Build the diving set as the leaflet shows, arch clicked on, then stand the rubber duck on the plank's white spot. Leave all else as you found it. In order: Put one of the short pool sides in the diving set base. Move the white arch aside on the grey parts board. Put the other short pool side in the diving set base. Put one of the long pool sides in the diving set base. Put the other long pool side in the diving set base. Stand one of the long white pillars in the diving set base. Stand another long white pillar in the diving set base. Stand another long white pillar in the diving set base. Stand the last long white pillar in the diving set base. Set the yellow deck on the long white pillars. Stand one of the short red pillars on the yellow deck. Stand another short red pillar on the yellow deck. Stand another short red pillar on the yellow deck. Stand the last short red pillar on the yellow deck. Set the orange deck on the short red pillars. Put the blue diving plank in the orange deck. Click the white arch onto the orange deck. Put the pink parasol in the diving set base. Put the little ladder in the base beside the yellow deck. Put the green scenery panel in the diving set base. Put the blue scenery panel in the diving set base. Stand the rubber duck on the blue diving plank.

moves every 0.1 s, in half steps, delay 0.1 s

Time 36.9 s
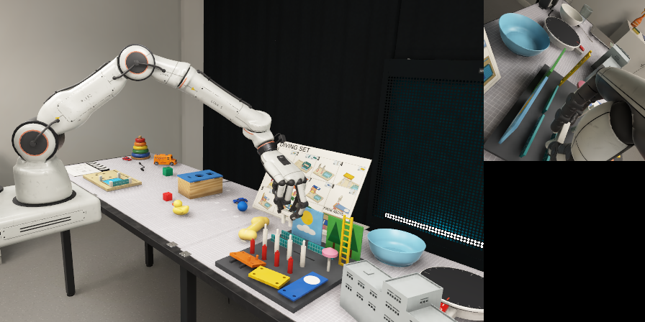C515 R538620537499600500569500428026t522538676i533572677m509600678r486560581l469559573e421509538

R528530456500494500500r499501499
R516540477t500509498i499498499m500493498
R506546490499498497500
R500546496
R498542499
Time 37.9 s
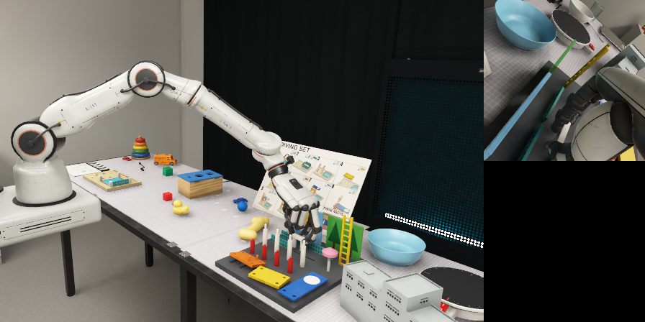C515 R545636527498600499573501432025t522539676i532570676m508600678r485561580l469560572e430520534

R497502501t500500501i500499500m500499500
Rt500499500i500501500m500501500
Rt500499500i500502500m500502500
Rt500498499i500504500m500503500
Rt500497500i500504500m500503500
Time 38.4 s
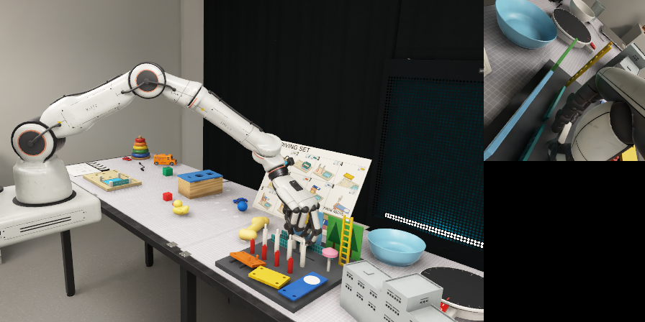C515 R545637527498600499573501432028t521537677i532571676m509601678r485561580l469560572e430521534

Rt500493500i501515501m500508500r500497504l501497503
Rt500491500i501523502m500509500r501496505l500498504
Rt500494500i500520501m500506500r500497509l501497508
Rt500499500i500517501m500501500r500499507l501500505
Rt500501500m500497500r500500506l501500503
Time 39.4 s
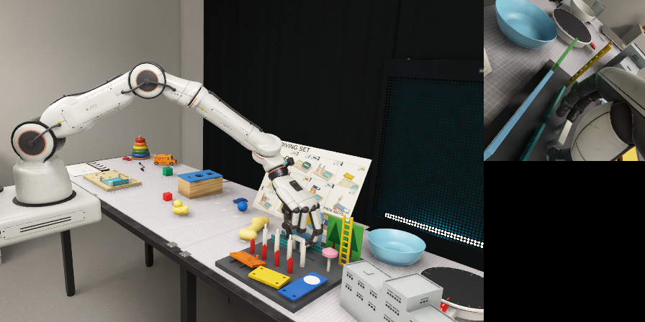C515 R545637527498600499573501432054t521529676i534603678m509605678r486557593l469557582e430521534

Rl501499501
R497488501l501499501
R497472501
R500452500500496500500
R505434503500486500500
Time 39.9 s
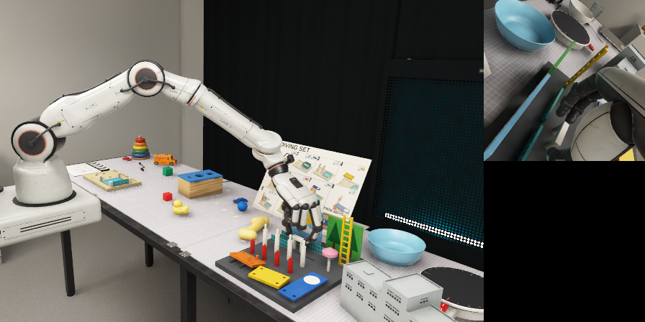C515 R545634527498600499573501432053t521529676i534604678m509604678r486557594l470555584e429520534

R510432503501478498500t500505500i500495500m500494500
R513446505501470498500t500511500i500490500m500489500
R515460506503466499500t500511500i500489500m500488500
R512470507503464499500t500511500i500489500m500488500
R509476505503464499500t500510500i500491500m500495500
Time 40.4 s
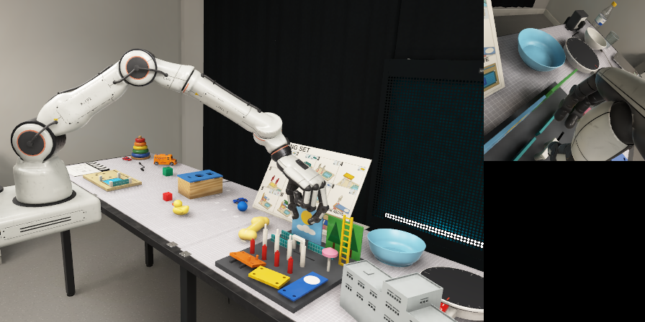C515 R549620529499600500588501452032t521540677i534593678m509592678r486557594l470555584e425512531

R502480504504464498500t500503500i500495500m500495500
R499484506504464498500t500503500i500497500
R494488506502464497500t500501499m500497499r500500499
R491494504504464498500t500506498i499497499m500497498r500500496l500501497
R490496506504464498500t499500500i499500500m500499500r500500499l500500501
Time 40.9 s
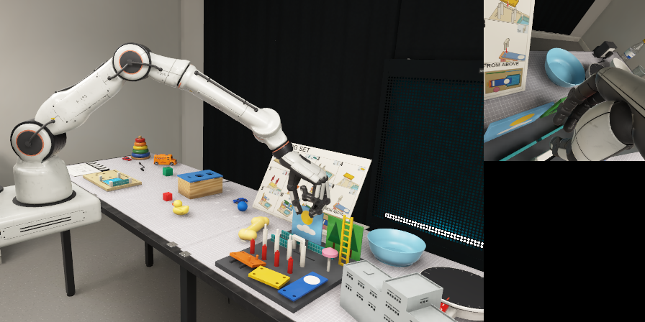C515 R550616530500600500599500485017t522547676i534586678m508585678r486557594l470555584e422509527

R488496504504466498500t500502500i500499500m500499500r500500499l501500500
R485500505504466498500t501505499i500498499m500497499r500501497l501500497
R484502504504466498500t500499500i501500500m500501500r500500501l500500501
R482504503504466498500t500498501
R476506504504466498500i500502501l500500503
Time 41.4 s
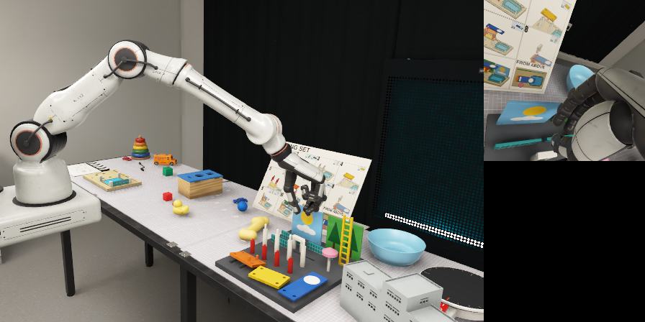C515 R547616531502600501598498518012t521550675i534584677m509583677r486557592l470556583e421507522

R473510502504464498500r500500501
R470514503505464496500
R466520503504464498500
R461526502504464498500
R459534503504466498500
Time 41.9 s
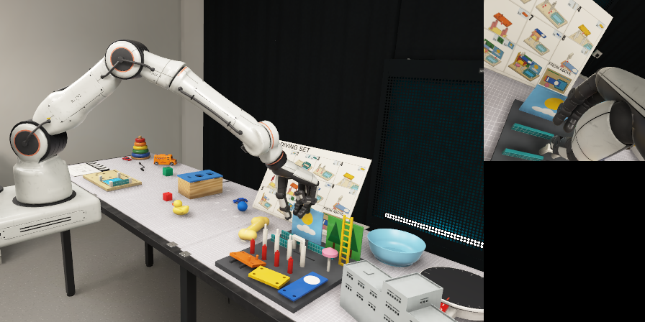C515 R540621532504600502587495550016t521548677i533585678m509585677r486557594l470556585e421507518

R462544501504470498500
R473550502503480499500
R484550500502490501500
R490544501
R497528501
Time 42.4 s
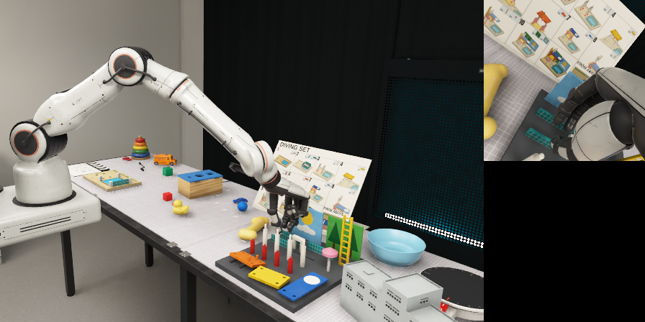C515 R533633532505600504575494566016t521548677i533585678m509585677r486557594l470556585e424511515

R497512501
hold
hold
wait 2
R497504498
R497512498
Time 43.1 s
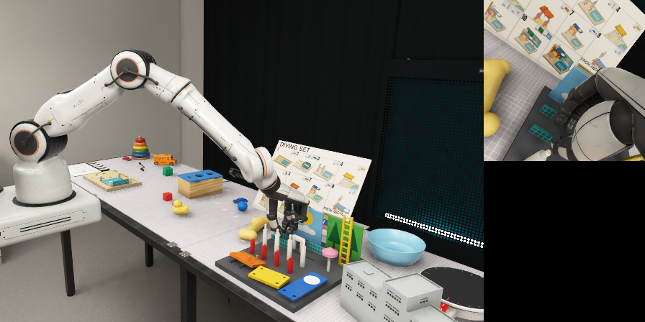C515 R533636532505600504575493566016t521548677i533585678m509585677r486557594l470556585e425513514

R497516498500502500500
R497518498
R496518500498500499500
R497514501
R497506501
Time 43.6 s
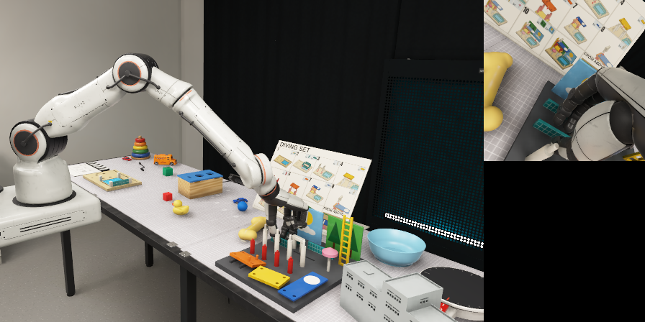C515 R532641531505600504576494565016t521548677i533585678m509585677r486557594l470556585e427516514

hold
hold
Rt500503500i500497500m500498500
Rt500505500i500495500m500496500
Ri500495500
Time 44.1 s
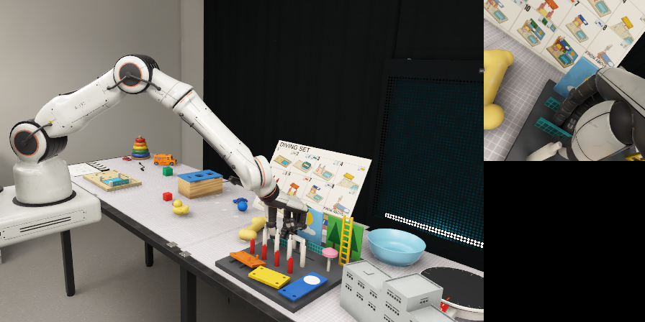C515 R532642531505600504576494565013t521549677i533584678m509584677r486557594l470556585e427516514

Rt500504500i500495500m500496500
Rt500504500i500495500m500496500
Rt500504500i500495500m500496500
Rt500501500i500499500m501500500
Rt500506498i499497499m500499499r500500499l500500499
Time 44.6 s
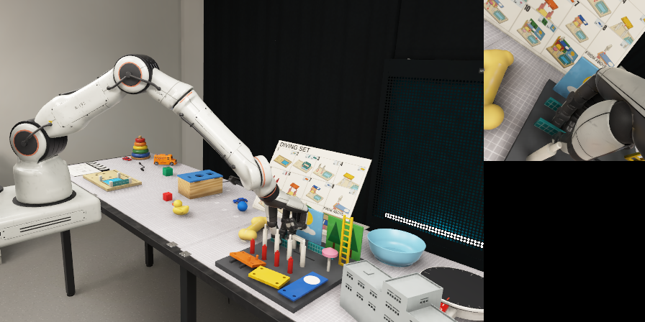C515 R532642532505600504576494565003t521554677i534577679m509579678r486557594l470556585e427516514

Rt501512496i499495498m500496498r500500496l501500496
Rt501515495i498493497m499493497
R497496501i498492497r500500496l501501496
R497486501t501514495i498492497m499493497r500500496l501501496
R497474501r500500496
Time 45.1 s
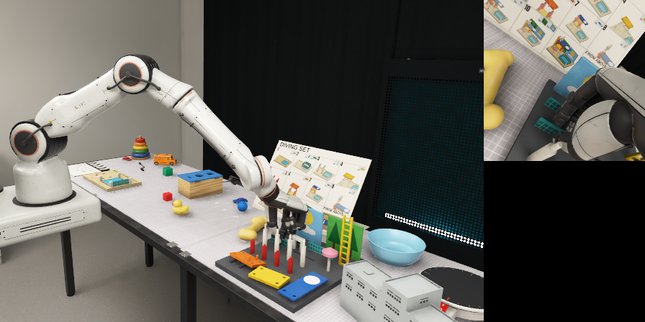C515 R532642532505600504576494565001t521555676i533577678m509578677r486557589l470556580e427516514

R498466499t502514495r500501496l500501497
R497470501r500501496l500501497
R497482501
Rr499501496l500501497
hold
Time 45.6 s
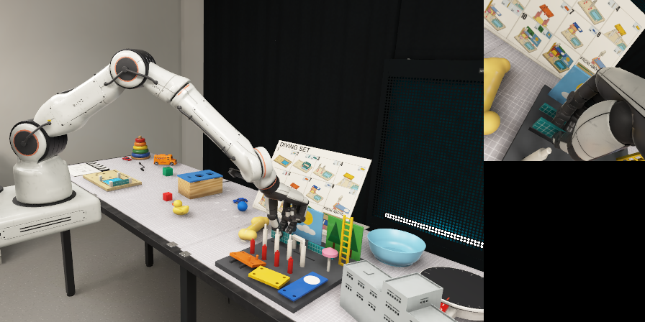C515 R532636532505600504576494565001t521555676i533577678m508578677r487558583l470558575e425513514

hold
R497480501r500502499l500501499
R497458501
R495432501
R486416508499498502500r499502499
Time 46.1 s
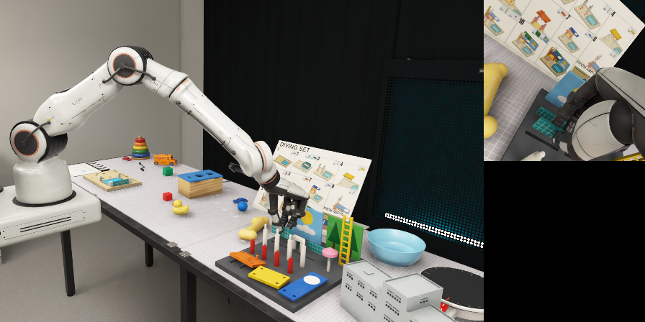C515 R532630532505600504576494565001t521555676i533577678m508578677r486560580l469560573e424511515

R467418527499494502500
R446436547501488503500
R429464560501484503500
R419488568501482503500
R415500572501480503500
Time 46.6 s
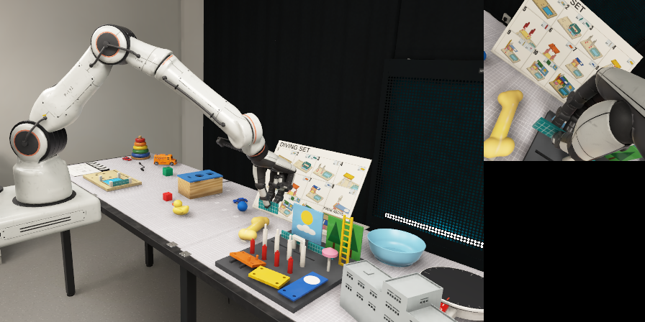C515 R520614542505600504569494572001t521555676i533577678m508578677r485561579l469560573e412498518

R415502572501480503500
R416502571501480503500
R415502572501480503500
R415502575501478503500
R415504575501478503500
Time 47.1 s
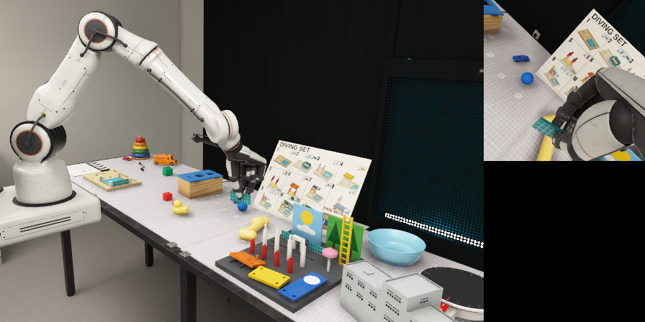C515 R498615562503600504555495583001t521555676i533577678m508578677r485561579l469560573e401490525

R415504572502480504500
R415502572502480504500
R416502571501478503500
R417502572501478503500
R415502572502478504500
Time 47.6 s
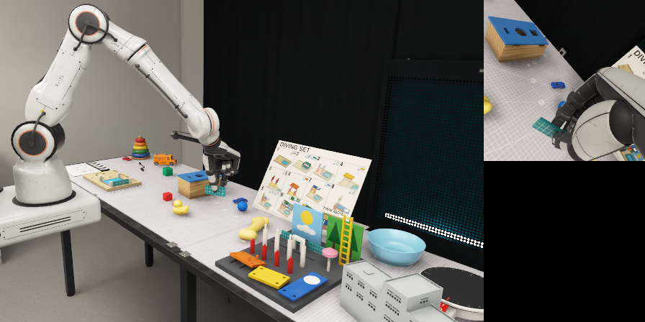C515 R475616582501600504538496592001t521555676i533577678m508578677r485561579l469560573e392485531

R416502571502480504500
R416502571502480504500
R417502572501478503500
R418502570501478503500
R416502571502478504500
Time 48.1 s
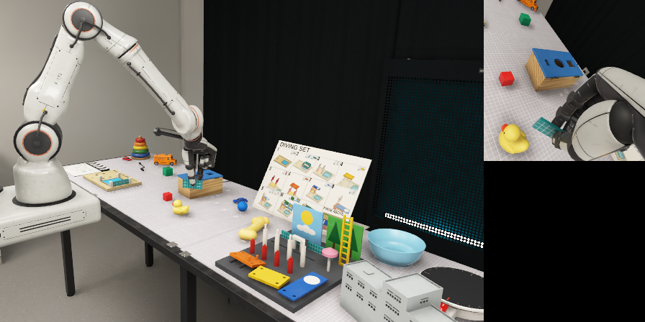C515 R453617602499600504519497598001t521555676i533577678m508578677r485561579l469560573e385482536

R418502570502480504500
R418502570502480504500
R416502571502478504500
R417502569503480502500
R418502570503480502500
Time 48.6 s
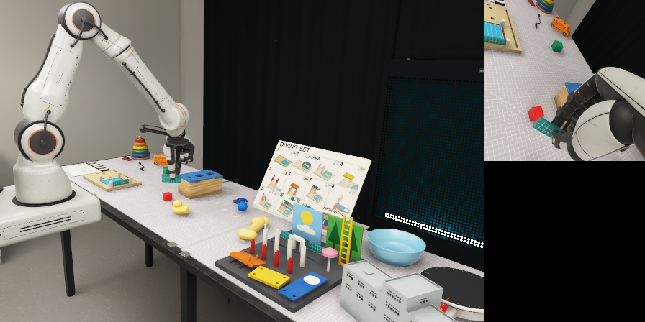C515 R430618621496600503499497600001t521555676i533577678m508578677r485561579l469560573e380482542

R416502571502478504500
R417500572502478504500
R416500571502480501500
R416502571502480501500
R416502571502480504500
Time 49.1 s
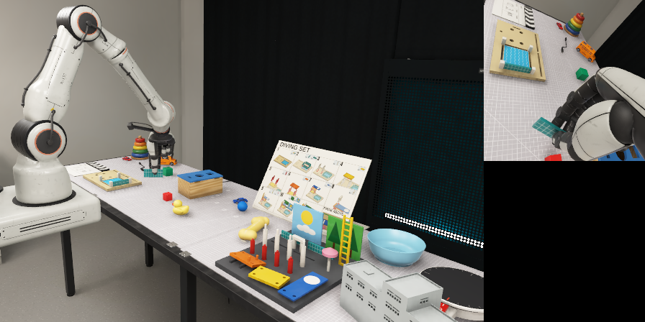C515 R408619641495600502480497598001t521555676i533577678m508578677r485561579l469560573e377483551

R417500572502480504500
R419500568503480502500
R419500568503480502500
R416502571502480504500
R416502571502480504500
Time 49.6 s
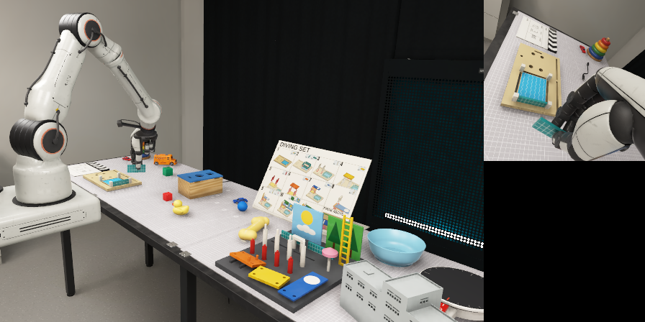C515 R386619660493600501461497592001t521555676i533577678m508578677r485561579l469560573e373487562

R418500570503480502500
R419500568503482502500
R418500570502482504500
R418500570502482504500
R418502570503482502500
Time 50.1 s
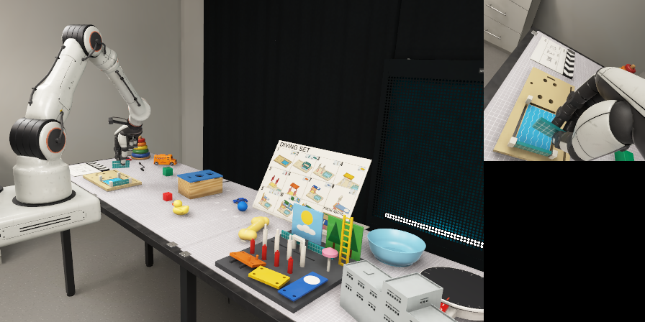C515 R363620680492600499445496584001t521555676i533577678m508578677r485561579l469560573e369494576

R424504564503484502500
R434510556503486502500
R454526538503490502500
R477542519503496502500
R491542507
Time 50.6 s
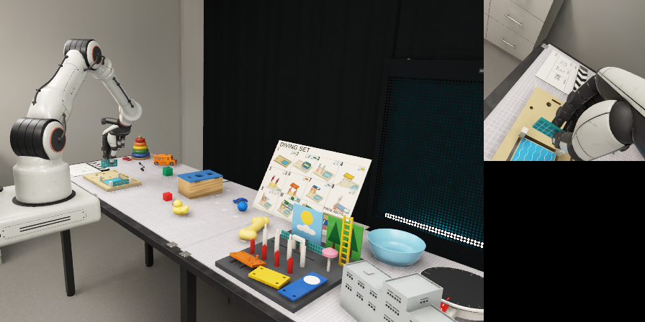C515 R347625694492600498435496576001t521555676i533577678m508578677r485561579l469560573e364505588

R499534502503500502500
R501518498
hold
hold
hold
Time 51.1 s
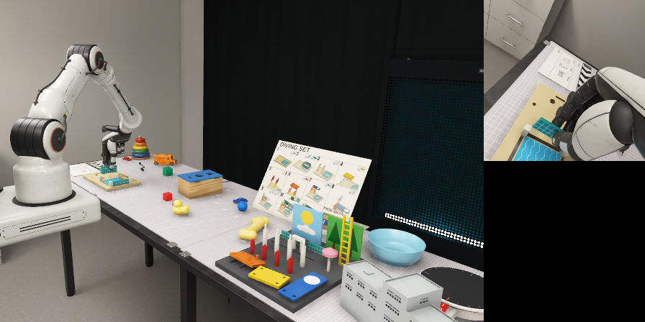C515 R346631695491600499434494575001t521555676i533577678m508578677r485561579l469560573e364509592

hold
R501498498
R502498497
R502498497
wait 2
R501500498
R501504498502500501500
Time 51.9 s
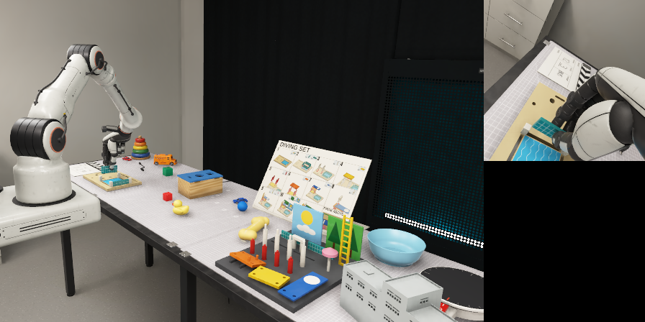C515 R347632695491600499435494575001t521555676i533577678m508578677r485561579l469560573e364509592

R501506498
R501506498
R501504498
R501504498
R499506497503500499500
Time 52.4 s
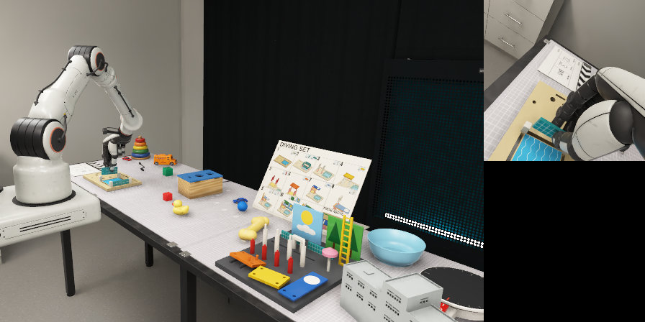C515 R347634695490600500435494575001t521555676i533577678m508578677r485561579l469560573e365510593

R498510496504500498500
R499512495503500495500
R499514495
R498514496503500499500t501513496i499491497m500493497
R499512497
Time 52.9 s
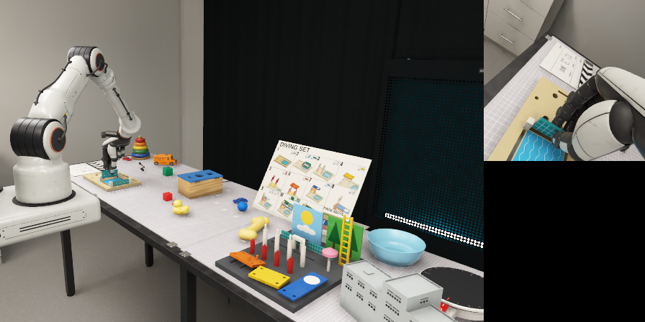C515 R347637695493600502434494575001t521555676i533577678m508578677r485561579l469560573e364510593

R499508497
R501506498
hold
R500502500
R499502497502500497500
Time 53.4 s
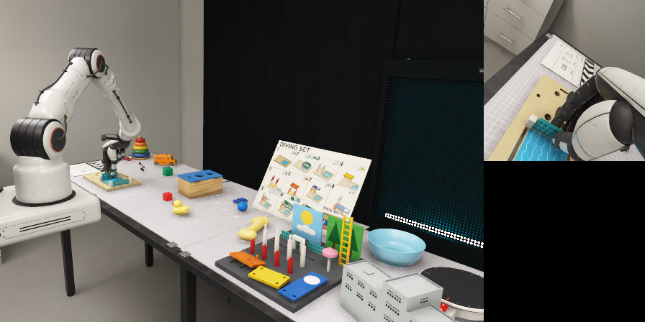C515 R347640695492600502434493575001t521555676i534576678m509578677r485561579l469560573e364512594

R498504496503500495500
R499502497
hold
hold
hold
R499500497503500499500
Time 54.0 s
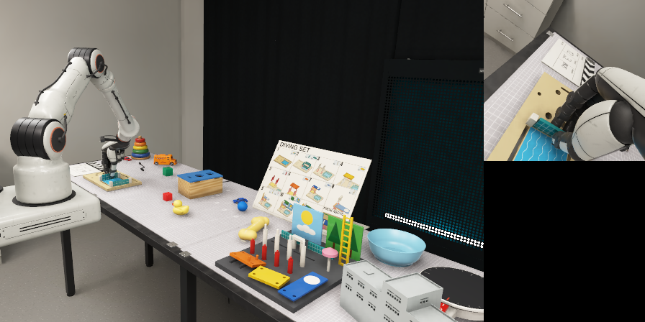C515 R347641695495600504434494575001t521555676i534576678m509578677r485561579l469560573e364511594

R499504497
R499506497t502514495
R499506497501500498500t501511497i498494498m500496498
R499504497t500504499i499498499m500498499
R499500497t500499500i500501500m500501500
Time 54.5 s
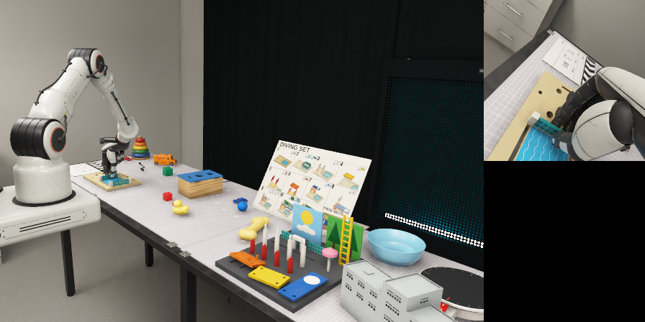C515 R347642695495600505434493575001t522555676i534577678m509578677r485561579l469560573e363512594

Rt500499500m500501500
Rt500498500i500502500m500502500
Rt500498500i500502500m500503500
Rt500494500i500507500m500506500r500499502l500499502
Rt500494500m500504500l500500504
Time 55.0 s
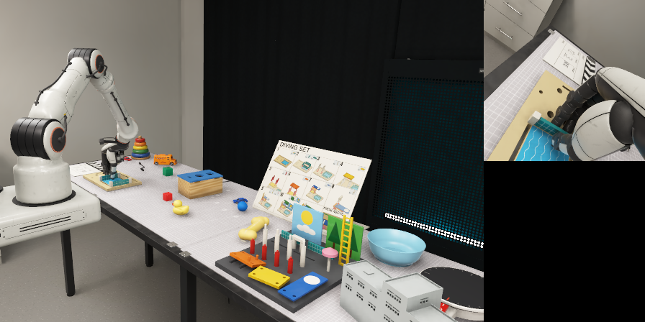C515 R346643695496600505434494575006t521552677i534579678m509580677r485561579l469560573e363512594

Rt500494500m500503500r500497508l500498505
Rt500495500r500498505l502497508
Rr501496506
Rr501498505l501498504
Rl500500503
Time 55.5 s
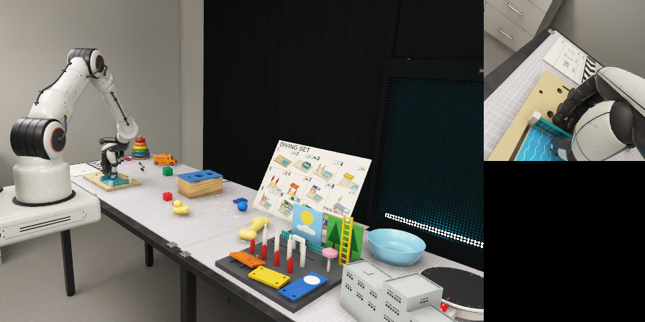C515 R346643695496600505434494575018t521546676i534585678m509585677r486557587l469556581e363512594

Rt500500501r500500503l500500502
Rr499501502
R499496497r499501502
R499482497t500501500
R502462497r500501501
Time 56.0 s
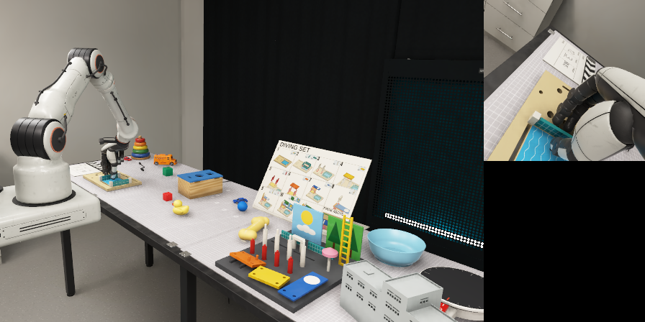C515 R346642695496600505434494575018t521545677i534585678m509585677r486557593l469556584e363512594

R507432492t500502500
R517418482502504501500i499499500
R544432461502510501500t500505499i499497499m500499500r500500499
R568460441503514499500t500502500i500499500r500500501
R582482433503516499500r500500501
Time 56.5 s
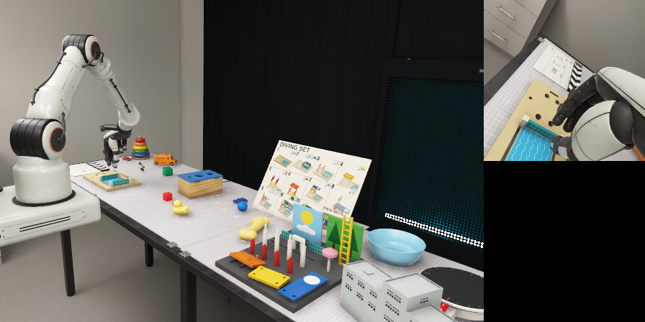C515 R353626689496600507438492578013t521549677i533583678m509585677r486557593l469556584e364501585

R584494429503518499500t500499500
R584500429503518499500
R585500428503518499500
R584498429503518499500
R585500428503520499500
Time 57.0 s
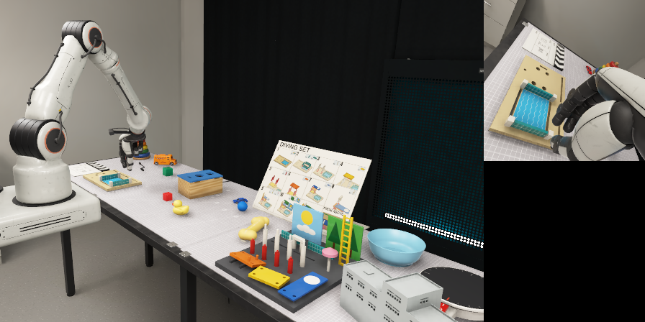C515 R376625671497599512453488587014t521549677i534584678m509584677r486557594l469556584e371491571

R586500426503520499500
R588500427503520499500
R587500429503520499500
R585500428501520498500
R585498428502520497500
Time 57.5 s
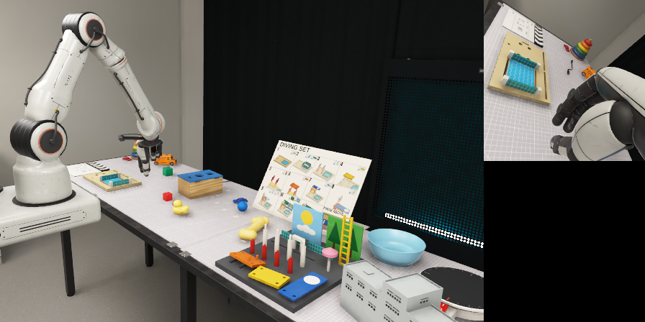C515 R399624652500599517470484594014t521549677i534584678m509584677r486557594l469556584e377486559

R588500427504520498500
R587500429503520499500
R587500429503522499500
R585500428504522498500
R585500428502520497500
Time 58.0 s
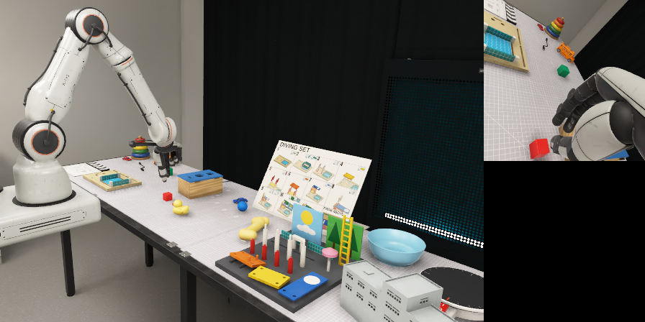C515 R423624633504598521489479597014t521549677i534584678m509584677r486557594l469556584e383485550

R585498428501520498500
R584500429503522499500
R586500430503522499500
R584500429503520499500
R584500429504520498500
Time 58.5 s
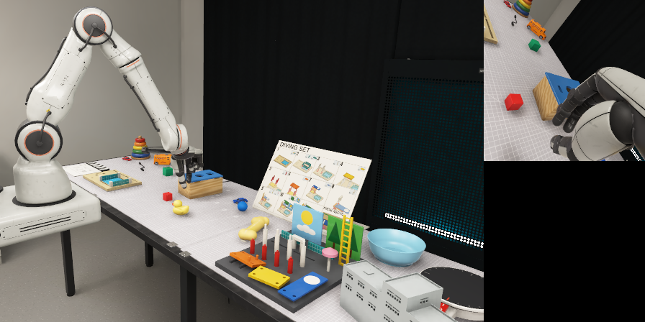C515 R446624614508597524508475597014t521549677i534584678m509584677r486557594l469556584e389485541

R584498429502522497500
R583498431503522499500
R583500431503522499500
R586500430504522498500
R584498429504522498500
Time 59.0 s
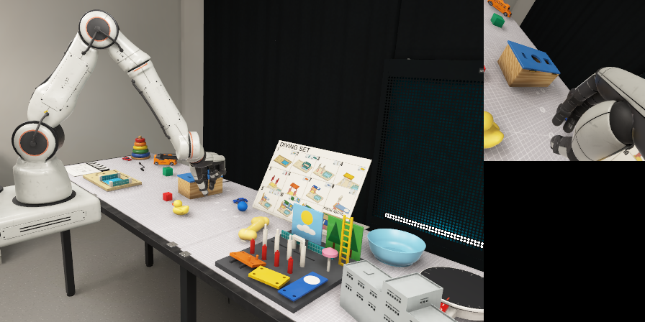C515 R469624595514595527526471592014t521549677i534584678m509584677r486557594l469556584e397488534

R584498429504520498500
R584498429504520498500
R583498431503520499500
R583498431501522498500
R584498429502522497500
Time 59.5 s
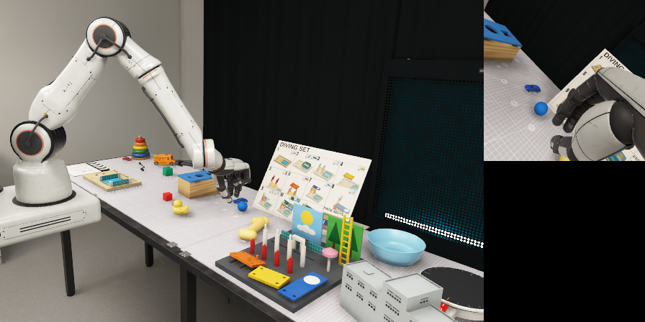C515 R493624576519594528543467584014t521549677i534584678m509584677r486557594l469556584e406493526

R581496432504520498500
R581496432504520498500
R582496433504520498500
R583498431504520498500
R582498433504520498500
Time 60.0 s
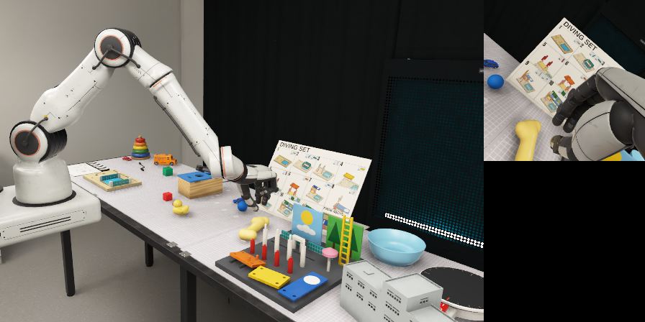C515 R516623557524593528557463573014t521549677i534584678m509584677r486557594l469556584e414500519

R583496431502520497500
R578498435502520497500
R565510446502516497500
R550524460502512497500
R530540476500508496500
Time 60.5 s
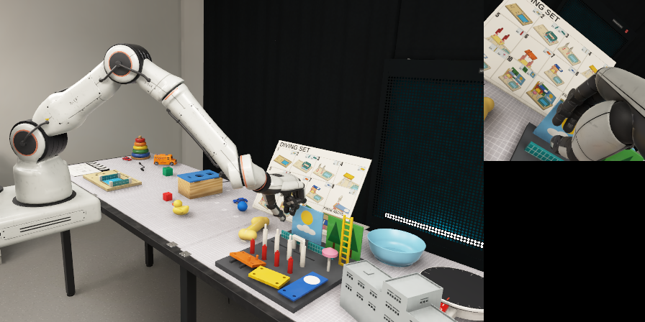C515 R537625540528592527568461562014t521549677i534584678m509584677r486557594l469556584e422510512

R513548489
R504546498499502497500
R499534502
R496520502
hold
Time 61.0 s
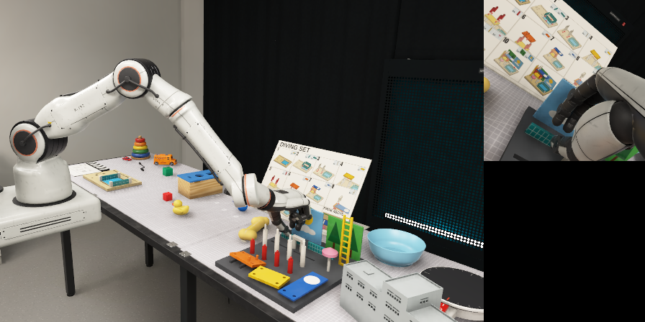C515 R540637537530592526569460560014t521549677i534584678m509584677r486557594l469556584e428519510

hold
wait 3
R495498501
hold
hold
R497496501
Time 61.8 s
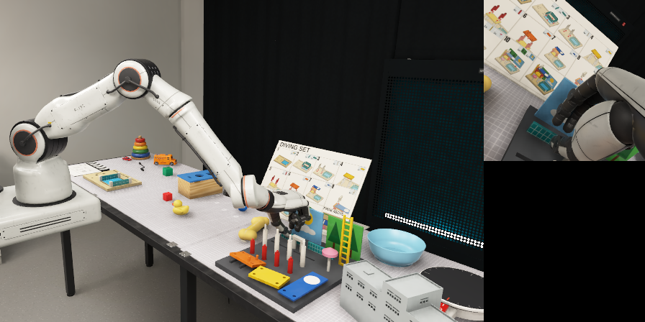C515 R540637538530592526569460560014t521549677i534584678m509584677r486557594l469556584e428519510

hold
R497498501
R498504503
R500510504499500502500
R501516505
R503516507
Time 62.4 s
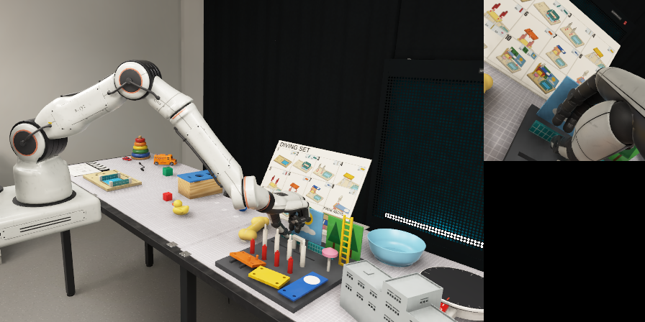C515 R540639538530592526570461560014t521549677i534584678m509584677r486557594l469556584e429520510

R503514507
R503512507
hold
R499500502
hold
R497500501t500501501i500496500m500498501
Rt500503501i500494500m500496501
